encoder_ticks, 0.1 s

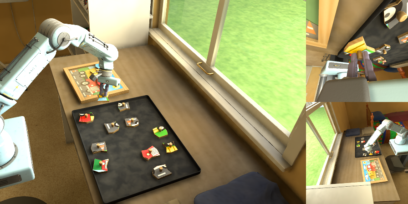R joints -25 50 2 81 -36 84 -41, 552 210 848, -26 -30 -92, 76 -65 0, 13. Torso joints 469. Base. Camera 254 -912 1689, 37 70 -61, 91 -41 7
1765,2622,2076,2971,1642,3008,1583,13,469,0,0,2048

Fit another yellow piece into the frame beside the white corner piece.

1749,2659,2063,2884,1702,3087,1696,9,469,0,0,2048
